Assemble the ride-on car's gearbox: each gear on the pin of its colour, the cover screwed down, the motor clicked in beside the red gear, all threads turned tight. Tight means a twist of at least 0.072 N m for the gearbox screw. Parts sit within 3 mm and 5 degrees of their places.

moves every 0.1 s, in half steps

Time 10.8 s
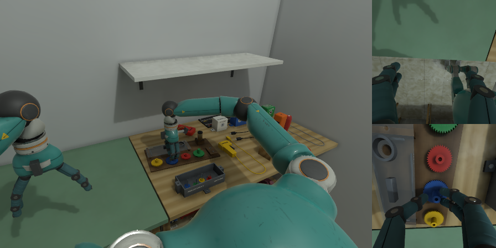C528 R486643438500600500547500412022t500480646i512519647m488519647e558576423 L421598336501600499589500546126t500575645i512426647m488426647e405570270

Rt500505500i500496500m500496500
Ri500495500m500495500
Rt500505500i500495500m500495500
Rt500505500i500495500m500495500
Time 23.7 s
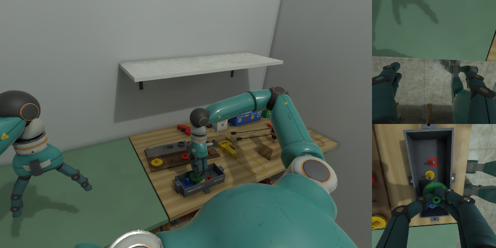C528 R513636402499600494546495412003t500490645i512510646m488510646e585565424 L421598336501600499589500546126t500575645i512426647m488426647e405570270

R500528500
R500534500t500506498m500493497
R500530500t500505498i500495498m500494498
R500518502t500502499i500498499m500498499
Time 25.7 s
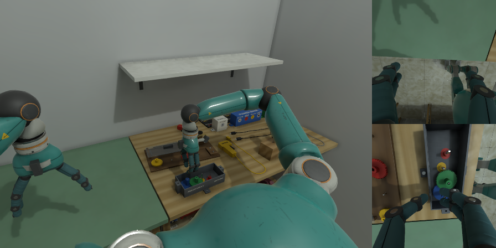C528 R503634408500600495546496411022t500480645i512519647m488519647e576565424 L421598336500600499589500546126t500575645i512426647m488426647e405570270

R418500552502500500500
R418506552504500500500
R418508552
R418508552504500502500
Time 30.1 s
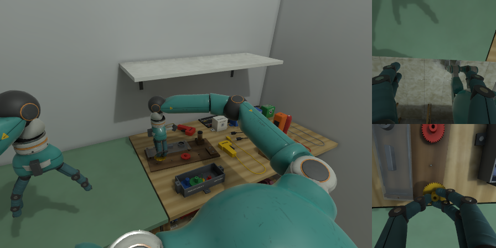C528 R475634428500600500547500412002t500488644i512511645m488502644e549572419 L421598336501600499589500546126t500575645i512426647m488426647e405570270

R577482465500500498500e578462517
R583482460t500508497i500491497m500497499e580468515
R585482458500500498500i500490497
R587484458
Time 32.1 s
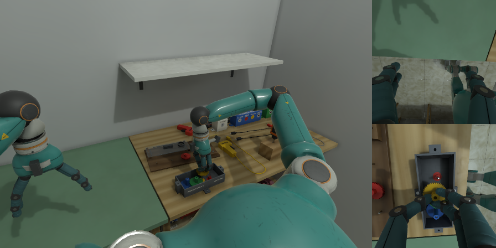C528 R519636407509600500546496412000t500488644i512511646m488500644e585564424 L421598336501600499589500546126t500575645i512426647m488426647e404570270

R500510500
R500506500
hold
hold
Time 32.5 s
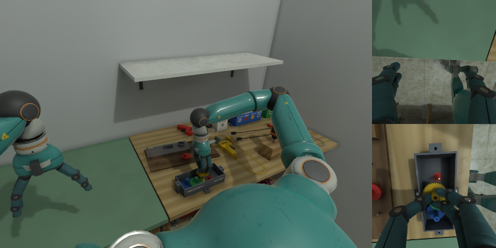C528 R519637407508600500546496412000t500488644i512511646m488500644e585565424 L421598336501600499589500546126t500575645i512426647m488426647e404570270

R500512500e498500500
R500522500e494502501
R500524500
R500522500t500503499i500492497
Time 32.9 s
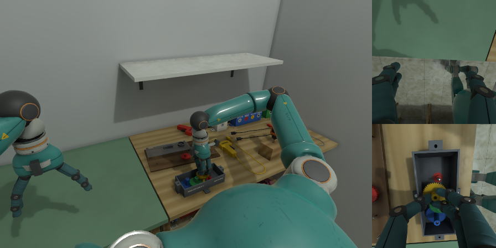C528 R519640407509600500547496412000t500488644i512511646m488500644e585566424 L421598336501600499589500546126t500575645i512426647m488426647e404570270

R500514500t500501500i500497499
Rt500499500i500501500m500501500
Rt500498500i500502500m500503500
Rt500497500i500503500m500504501
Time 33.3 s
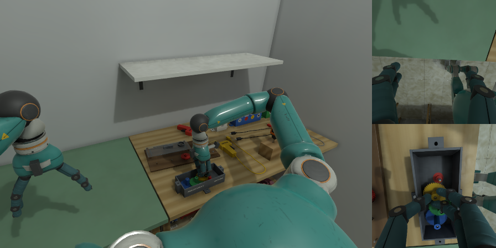C528 R519643407508600500547496412003t500487644i512513647m488501643e584567424 L421598336501600499589500546126t500575645i512426647m488426647e404570270

Rm500504501
Rt500499500
Rt500502499m500502500
hold
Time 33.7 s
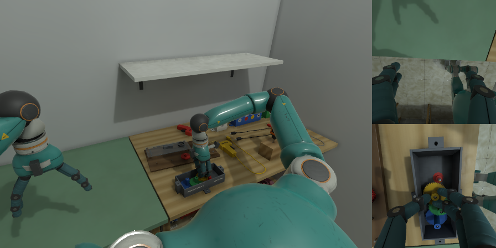C528 R519643407508600500547496412007t500485644i512515647m488504644e584567424 L421598336501600499589500546126t500575645i512426647m488426647e404570270

Rt500502500m500501500
Rm500501500
hold
hold
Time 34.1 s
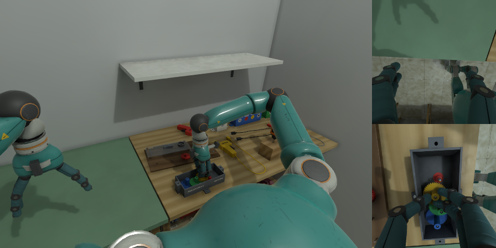C528 R519643407508600500547496412006t500487644i512515647m488505644e584567424 L421598336501600499589500546126t500575645i512426647m488426647e404570270

R500480502500496500500
R497464510500488500500t500490501i500509500m500517501
R485464532498470502500t500481501i500517500m500529501
R475476555496452502500t500478501i500520500m500529502
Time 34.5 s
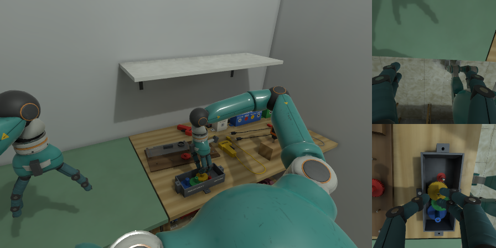C528 R517637410508600501556496417024t500479645i512522647m488518645e585565424 L421598336501600499589500546126t500575645i512426647m488426647e405570270

R468484571494442505500m500518501
R465490578496438504500
R463496578497436506500e476512504
R463502576499434506500e472514505
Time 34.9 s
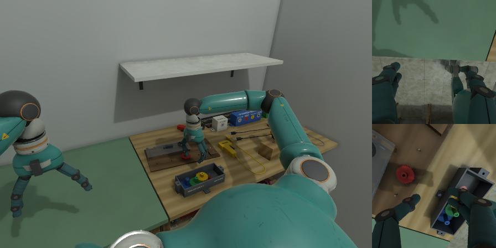C528 R511635424505600500583496445054t500464645i512536647m488535646e582569425 L421598336500600499589500546126t500575645i512426647m488426647e405570270

R466510571499438506500t500499500
R470518565501444506500
R477520552500456504500
R483516536500468504500
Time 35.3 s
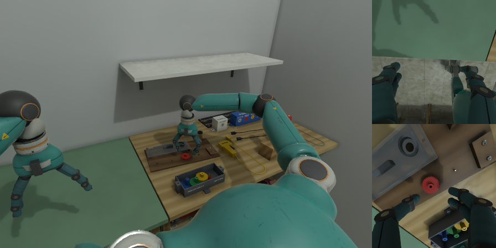C528 R503638441501600499599499489055t500463645i512536647m488535646e576574426 L421598336500600499589500546126t500575645i512426647m488426647e404570270

R492510517502482502500
R497502506
hold
hold
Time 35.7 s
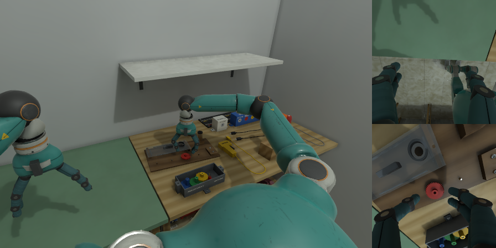C528 R502639443500600500600500497055t500463645i512536647m488535646e574575427 L421598336501600499589500546126t500575645i512426647m488426647e405570270

R500518496500502498500
R502536496500502496500
R502542498500500496500
R500536498
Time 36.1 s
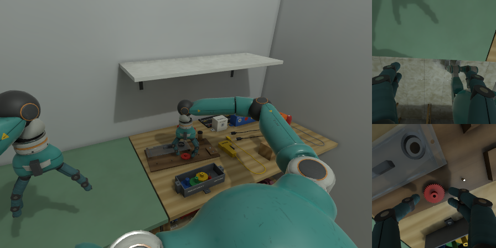C528 R502644442502600500600498496055t500463645i512536647m488535646e573578427 L421598336501600499589500546126t500575645i512426647m488426647e405570270

R500522498
R500508500
hold
Rt500504500i500495499m500496500
Rt500505500
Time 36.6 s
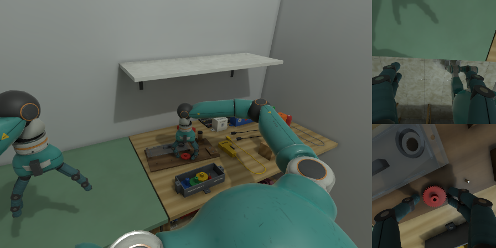C528 R502648442502600500600498496054t500464645i512535647m488535646e573579427 L421598336501600499589500546126t500575645i512426647m488426647e405570270

Ri500495500m500496500
Rt500505500i500496500m500496500
Rt500505500i500496500m500496500
Rt500505500i500495500m500496500
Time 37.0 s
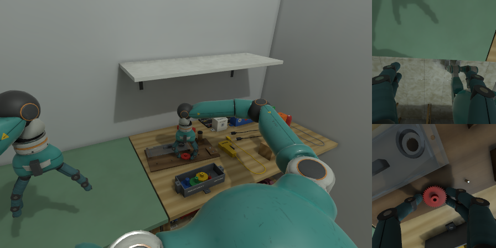C528 R502648442502600500600498496044t500469645i512530646m488530646e573579427 L421598336501600499589500546126t500575645i512426647m488426647e405570270

Rt500505500i500495500m500496500
Rt500505500m500496500
Rt500499500i500501500m500496500
Rt500499500m500499500
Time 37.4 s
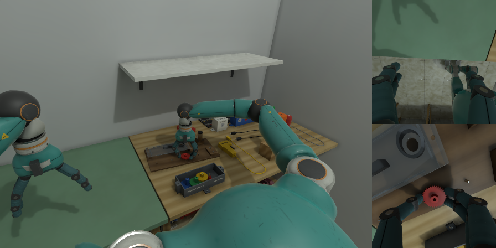C528 R502647442502600500600498496039t500471646i512528647m488527646e573579427 L421598336501600499589500546126t500575645i512426647m488426647e405570270

Rt500506498i500496499m500498499
Rt500511497i500492498m500495498
R500498500t500514496i500489498m500492498
R500482500t500509498i500492498m500494499
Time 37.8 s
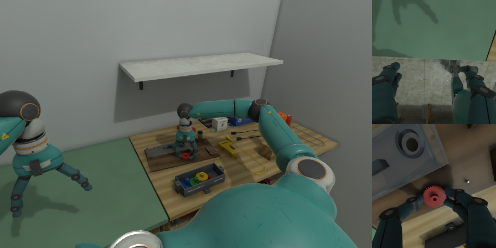C528 R502648442502600500600498496037t500473645i512528646m488526646e573579427 L421598336501600499589500546126t500575645i512426647m488426647e405570270

R500464500
R500458500
R500462498
R500476500
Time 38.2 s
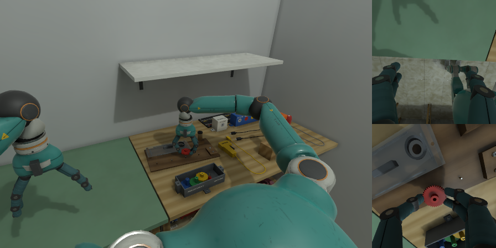C528 R502640442502600500600498496037t500473645i512527646m488525646e574576427 L421598336501600499589500546126t500575645i512426647m488426647e405570270

R500492500
hold
hold
R505498491500494500500
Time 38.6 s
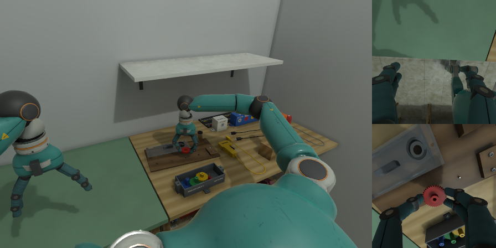C528 R502639442502600500600498496037t500473645i512527646m488525646e574575427 L421598336501600499589500546126t500575645i512426647m488426647e404570270

R514494481500486500500
R523490470500478500500
R529486461500472500500e534482497
R534486457500466500500
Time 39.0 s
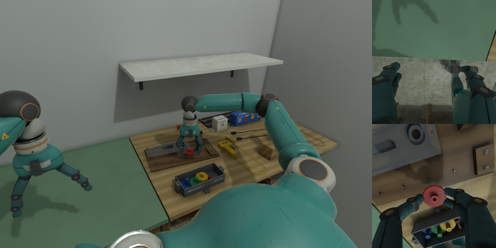C528 R507637436502600500599498511037t500473645i512527646m488525646e579573426 L421598336501600499589500546126t500575645i512426647m488426647e404570270

R536486453500466498500
R536484453500466498500
R536484453498464500500
R536488453498464500500
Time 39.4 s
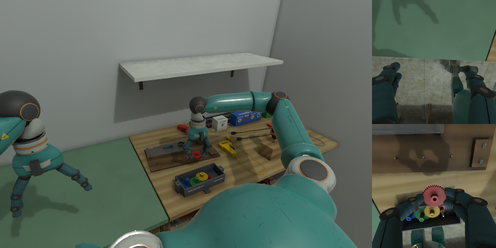C528 R515633424502600501592498540037t500473645i512527646m488525646e588571426 L421598336501600499589500546126t500575645i512426647m488426647e404571270

R536494453500466498500
R536500453500466498500
R534506453500466500500e530494493
R532512455500468500500
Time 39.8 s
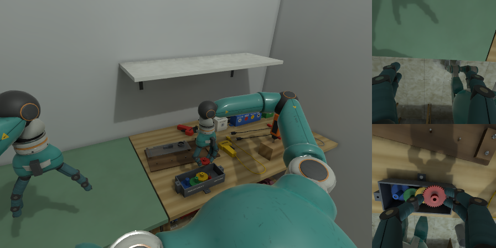C528 R523633414502600502578497562037t500473645i512527646m488525646e595570424 L421598336501600499589500546126t500575645i512426647m488426647e404571270

R530516459498470498500
R523516470498476498500
R516514478500484500500
R509508489500492500500
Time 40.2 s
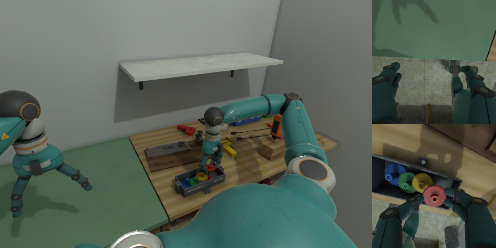C528 R528636408502600502567497574037t500473645i512527646m488525646e599571424 L421598336501600499589500546126t500575645i512426647m488426647e404571270

hold
hold
hold
R500506500
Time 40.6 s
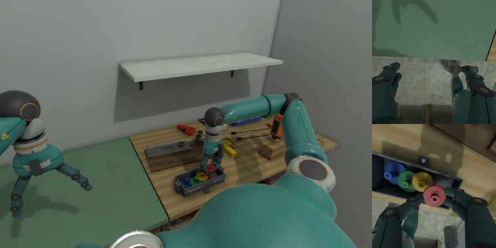C528 R528636408502600501567498574037t500473645i512527646m488525646e599571424 L421598336501600499589500546126t500575645i512426647m488426647e404571270

R500510500498500500500
R500512500
R498512500
R498512500
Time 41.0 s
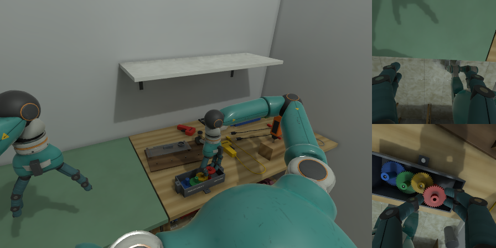C528 R528639408502600500567498574037t500473645i512527646m488525646e599572424 L421598336501600499589500546126t500575645i512426647m488426647e404571270

R500510500
R500506500
hold
hold
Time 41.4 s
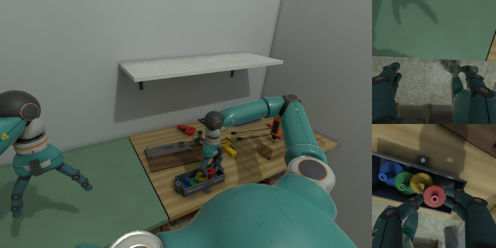C528 R528640408502600501567498574037t500473645i512527646m488525646e598573424 L421598336501600499589500546126t500575645i512426647m488426647e404571270

R500510500
R500516500t500507499i500494499m500495499
R500512500t500502500i500498500m500498500
Rt500499500i500501500m500501500
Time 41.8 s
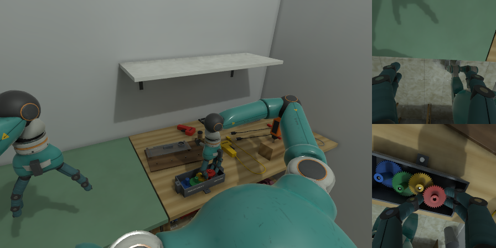C528 R528642408502600500567498574038t500472645i512528647m488526646e598574425 L421598336501600499589500546126t500575645i512426647m488426647e404571270

Rt500498500i500502500m500502500
Rt500497500i500503500m500503500
hold
Ri500501500
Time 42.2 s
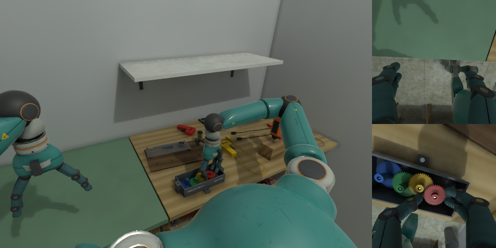C528 R528642408502600500567498574043t500469645i512530647m488529646e598574425 L421598336501600499589500546126t500575645i512426647m488426647e404571270

Rm500502500
Rt500499500
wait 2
R496482504500508500500m500501500
R491466509500518500500t500504500i500496500m500496500
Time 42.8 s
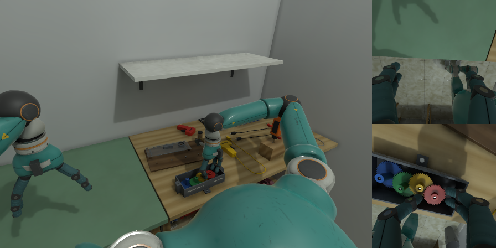C528 R528641408502600500569498573045t500468645i512531647m488530646e598573425 L421598336501600499589500546126t500575645i512426647m488426647e404571270

R478468524502534500500t500508500i500493500m500493500e486482499
R463482540500548500500t500509498i500493499m500493499e474486502
R454490550500558502500t500502500i500497500m500498500
R451496555500564502500t500504500i500495500m500496500
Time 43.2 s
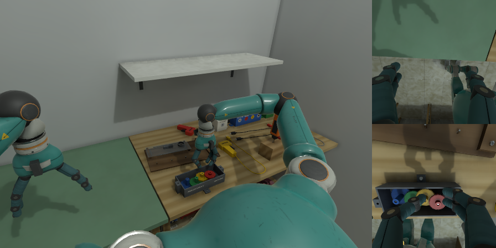C528 R520636416502600500589498546031t500476644i512524646m488524646e593571425 L421598336501600499589500546126t500575645i512426647m488426647e404570270

R449498555502564502500
R449500555500564502500m500496500
R449498555500564502500t500509497i500493498m500493498
R449500555500564502500t500521492i500484495m500484495e446500501
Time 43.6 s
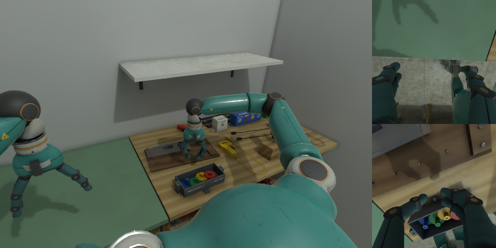C528 R509636428501600500600499499023t500480645i512520646m488520646e583572426 L421598336500600499589500546126t500575645i512426647m488426647e404570270

R449498555502564500500t500504499i500497499m500497499e447494497
R449498555502564502500t500493503i500505502m500504502
R449498555500564502500i500509503
R449500555500564502500
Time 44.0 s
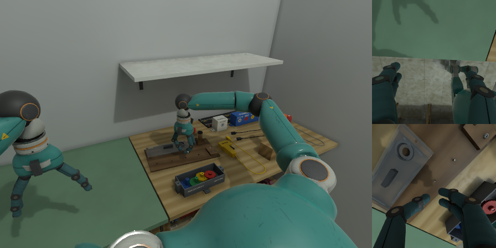C528 R498636440501600499588499452019t500482645i512518646m488518646e570572425 L421598336500600499589500546126t500575645i512426647m488426647e404570270

R449500555500564500500
R449500555500564500500
R453500553500560502500
R458500546502554502500
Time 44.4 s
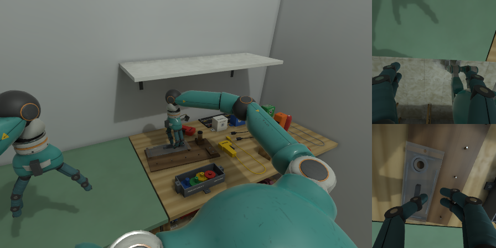C528 R487636452500600499556499417023t500479645i512520646m488520646e555575422 L421598336500600499589500546126t500575645i512426647m488426647e404570270

R465498537502542500500
R474498526500530500500
hold
R498500504502504502500
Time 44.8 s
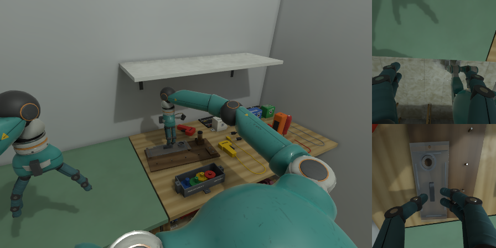C528 R482635458500600499535499407023t500479645i512520646m488520646e545578418 L421598336500600499589500546126t500575645i512426647m488426647e404570270

hold
R500500500500500500500
R498500500
hold
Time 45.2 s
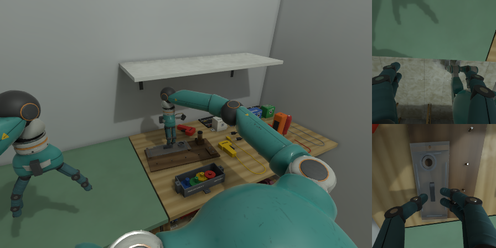C528 R482635458500600499535500406023t500479645i512520646m488520646e545578418 L421598336501600499589500546126t500575645i512426647m488426647e405570270

hold
R500516504502500500500
R501534506t500501500i500499500m500499500
R500540504
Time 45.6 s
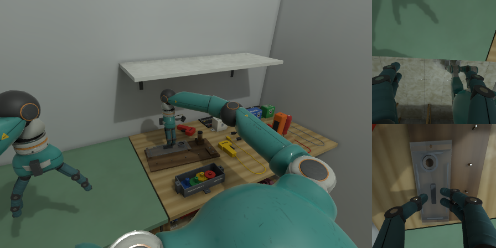C528 R482639458500600500535500406023t500479645i512520646m488520646e545580419 L421598336501600499589500546126t500575645i512426647m488426647e405570270

R498534502
R500520502
R500508502502500500500
hold
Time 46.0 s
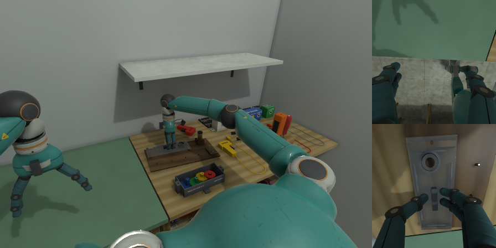C528 R481644459500600501535501406021t500480645i512519646m488519646e545582419 L421598336501600499589500546126t500575645i512426647m488426647e405570270

Rt500504500i500496500m500496500
Rt500505500
Ri500495500m500496500
Rt500505500i500495500m500496500
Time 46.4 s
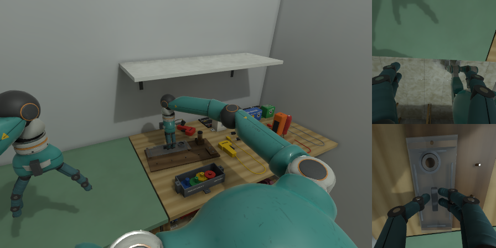C528 R481644459500600501535501406014t500484645i512515646m488515646e545582419 L421598336501600499589500546126t500575645i512426647m488426647e405570270

Rt500505500i500495500m500496500
Rt500505500i500495500m500495500
Rt500501500i500499500m500499500
R500500500t500508496i500493497m500494497
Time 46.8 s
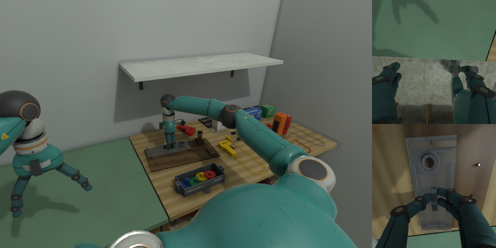C528 R481644459500600501535501406009t500487646i512513647m488513647e545582419 L421598336501600499589500546126t500575645i512426647m488426647e405570270

Rt500516491i500488494m500488494
Rt500521489i500484492m500484493
R500496500
R500482498i500484493
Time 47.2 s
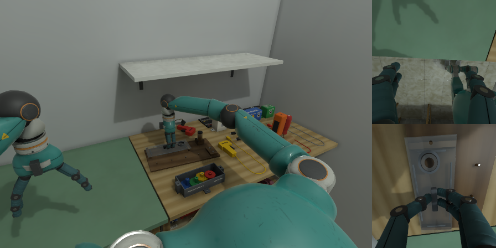C528 R481644459500600501535501406006t500489645i512512646m488512646e545582419 L421598336501600499589500546126t500575645i512426647m488426647e404570270

R500466498
R500460500
R500464500
R500478500
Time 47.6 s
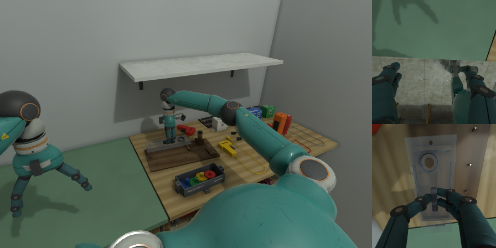C528 R481636459500600501535501406006t500489645i512512646m488512646e545578418 L421598336501600499589500546126t500575645i512426647m488426647e405570270

hold
hold
hold
R510498483
R525496464500498500500
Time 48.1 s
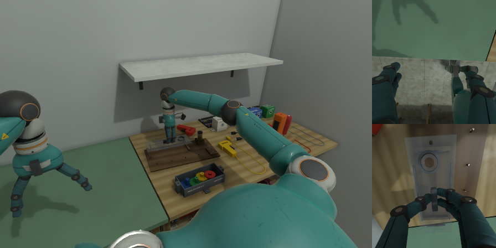C528 R482635457500600501535501406006t500489645i512512646m488512646e547577419 L421598336501600499589500546126t500575645i512426647m488426647e405570270

R541492444498496500500
R550494429498496500500e584466520
R557494418498494500500
R560494412498494498500
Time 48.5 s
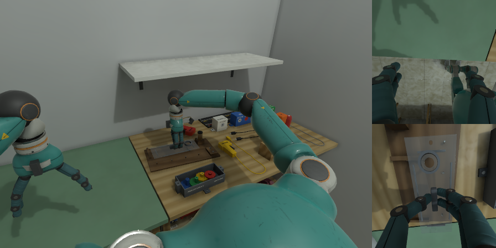C528 R492634443500600500538500408006t500489645i512512646m488512646e565570424 L421598336501600499589500546126t500575645i512426647m488426647e405570270

R562494410498494498500
R562492410498494500500
R562494410496494500500
R562496412496494498500
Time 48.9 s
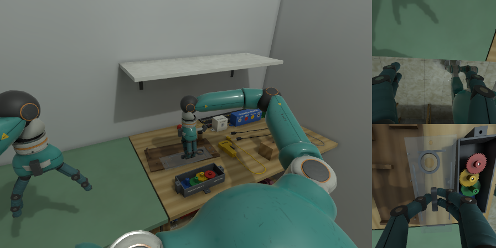C528 R504633426500600500542500409006t500489645i512512646m488512646e580566424 L421598336501600499589500546126t500575645i512426647m488426647e404570270

R558496414498494498500e549480491
R553498421498494498500
R541508440
R525516464498498500500
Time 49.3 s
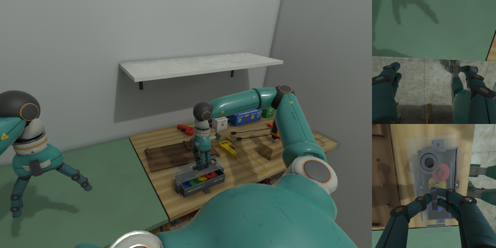C528 R517633407500600498545498411006t500489645i512512646m488512646e589564423 L421598336501600499589500546126t500575645i512426647m488426647e405570270

R511514485498498500500
hold
R500500500
hold
R500500500
